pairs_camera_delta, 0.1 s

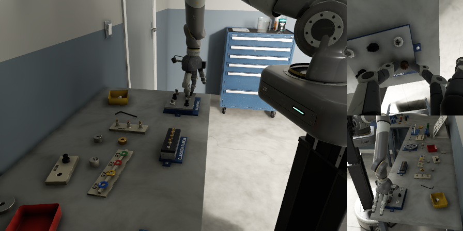R 79 -121 1220, -5 89 45, 42 -39 82, 31, tips 0 -28 176, 30 124 157, 0 26 178, -30 125 157. Camera 483, 2 -90 -44

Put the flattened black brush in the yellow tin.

position x=+0 y=+2 z=+1 rotation rx=+0.1 ry=+0.0 rz=+0.1 grip=-8 thumb thumb_x=+0 thumb_y=+4 thumb_z=+0 index index_x=+0 index_y=+0 index_z=+0 middle middle_x=+0 middle_y=-4 middle_z=+0 ring ring_x=+0 ring_y=+0 ring_z=+0
